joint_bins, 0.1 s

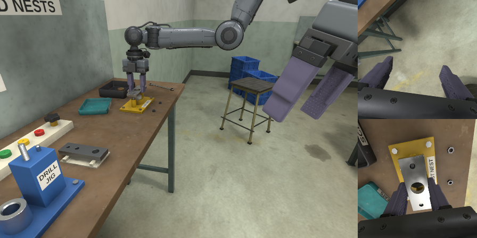R joints 14 8 45 77 -26 -93 -66, 420 -535 77, 3 3 -100, -73 69 0, 42. L joints 3 4 -22 123 35 -111 80, 426 129 250, 21 -22 -95, -98 -2 -21, 94. Torso joints 624. Camera 703 264 364, -47 -76 -46, -86 52 2

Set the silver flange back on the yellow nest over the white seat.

128 129 127 126 128 129 128 86 128 128 128 128 128 128 128 255 128
